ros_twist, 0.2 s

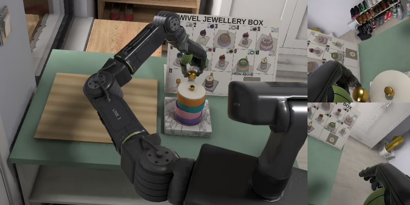R 381 -142 321, 0 0 -100, 100 0 0, 96, tips 15 -12 123, 21 106 124, 4 106 125, -13 107 122, -28 104 102. L 573 252 175, 0 1 -100, -58 82 1, 13, tips 12 -29 123, 15 -69 125, 7 -44 63, -10 -42 56, -22 -42 51. Base. Camera -504 105 951, 74 19 -65, 30 -95 7

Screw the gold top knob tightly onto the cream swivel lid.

right_twist: {linear: {x: 0.000, y: 0.000, z: 0.000}, angular: {x: 0.00, y: 0.00, z: 0.00}}
right_gripper: {position: 0.096}
right_thumb: {thumb_x: 0.000, thumb_y: 0.000, thumb_z: 0.000}
right_index: {index_x: 0.000, index_y: 0.000, index_z: 0.000}
right_middle: {middle_x: 0.000, middle_y: 0.000, middle_z: 0.000}
right_ring: {ring_x: 0.000, ring_y: 0.000, ring_z: 0.000}
right_little: {little_x: 0.000, little_y: 0.000, little_z: 0.000}
left_twist: {linear: {x: 0.001, y: -0.001, z: -0.001}, angular: {x: -0.02, y: -0.01, z: 1.82}}
left_gripper: {position: 0.010}
left_thumb: {thumb_x: 0.000, thumb_y: 0.000, thumb_z: 0.000}
left_index: {index_x: -0.001, index_y: 0.006, index_z: -0.003}
left_middle: {middle_x: 0.000, middle_y: 0.000, middle_z: 0.000}
left_ring: {ring_x: 0.000, ring_y: 0.000, ring_z: 0.000}
left_little: {little_x: 0.000, little_y: 0.000, little_z: 0.000}
cmd_vel: {linear: {x: 0.000, y: 0.000}, angular: {z: 0.00}}
